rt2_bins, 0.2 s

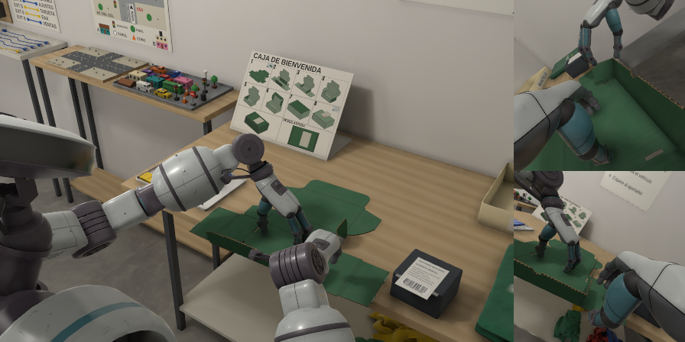R 713 -144 71, 34 12 -93, 94 3 34, 61, tips 21 18 153, 30 99 155, 6 100 155. L 814 32 22, 1 -1 -100, -4 100 -1, 84, tips 19 -5 153, 29 -110 154, 6 -109 154. Base. Camera -97 -578 898, 68 51 -52, 60 -80 -1

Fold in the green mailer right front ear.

0 121 124 129 127 126 128 122 128 128 128 128 128 128 128 128 128 128 128 128 128 128 128 78 128 128 128 128 128 128 128 128 128 128 128 128
